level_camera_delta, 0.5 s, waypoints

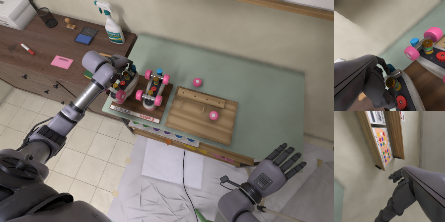R 369 570 44, 82 44 37, 18 -80 57, 96, tips 15 -12 123, 26 105 124, 5 106 125, -16 106 122, -40 102 103. L -208 706 476, 1 100 -1, -42 -1 -91, 20, tips 16 -22 108, 23 -70 110, 5 -44 74, -11 -40 66, -27 -38 60. Base. Head 33 69. Camera 869, 0 93 36, 100 0 0

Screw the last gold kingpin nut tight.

R500500500t500500500i500500500m500500500r500500500 L500503500501490501501t500500500i500500499m500500501r500500499l500501499 B500500500 E499500
